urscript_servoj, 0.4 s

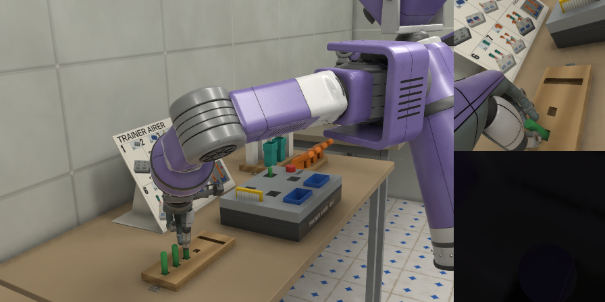R joints 91 43 -32 62 92 -115 -86, 528 -309 242, 0 0 -100, -26 97 0, 62, tips 15 8 125, 24 85 126, 6 85 126, -10 40 66. L joints 120 87 -126 110 74 -21 4, 425 362 64, 0 0 -100, -91 42 0, 13, tips 15 -33 124, 24 -61 125, 6 -59 125, -10 -41 66. Torso joints 409. Base. Camera -437 885 563, 77 -58 -27, -62 -79 -4
servoj([1.5897, 0.7424, -0.5538, 1.0892, 1.6106, -2.0120, -1.5075]) # right
rq_move(89) # right
set_thumb([0.015, 0.008, 0.125]) # right
set_index([0.024, 0.085, 0.126]) # right
set_middle([0.006, 0.085, 0.126]) # right
set_ring([-0.010, 0.040, 0.066]) # right
servoj([2.0869, 1.5270, -2.1940, 1.9283, 1.2856, -0.3716, 0.0715]) # left
rq_move(222) # left
set_thumb([0.015, -0.033, 0.124]) # left
set_index([0.024, -0.061, 0.125]) # left
set_middle([0.006, -0.059, 0.125]) # left
set_ring([-0.010, -0.041, 0.066]) # left
set_torso([0.409])
set_base([0.000, 0.000, 0.0000])

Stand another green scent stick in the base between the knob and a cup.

rq_move(88) # right
set_ring([-0.010, 0.040, 0.065]) # right
rq_move(240) # left
set_index([0.024, -0.058, 0.125]) # left
set_middle([0.006, -0.052, 0.125]) # left
set_ring([-0.010, -0.041, 0.065]) # left
